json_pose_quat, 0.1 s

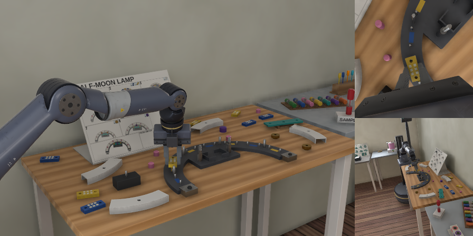R 737 64 47, 11 16 -98, 80 -60 0, 25. Base. Camera 15 -953 612, 56 76 -32, 80 -59 -1
{"arm": {"position": [0.737, 0.064, 0.047], "rotation": [0.044, -0.891, -0.445, -0.086], "gripper": 0.025}, "base": [0.000, 0.000, 0.000]}

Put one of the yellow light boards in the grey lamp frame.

{"arm": {"position": [0.737, 0.063, 0.045], "gripper": 0.023}}
